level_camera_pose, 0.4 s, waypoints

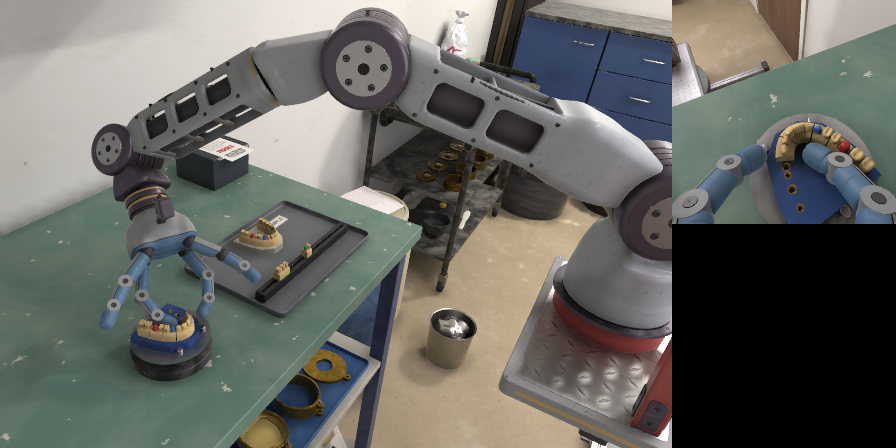R -157 512 585, 46 59 -66, -82 1 -57, 126, tips 18 -99 131, 18 103 128, -18 22 147, -18 -21 146. Camera 588, 5 52 85, 100 -9 0
R461628396546559434418501443126t500500500i500500500m500500500r500500500

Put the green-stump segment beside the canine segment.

R461624396
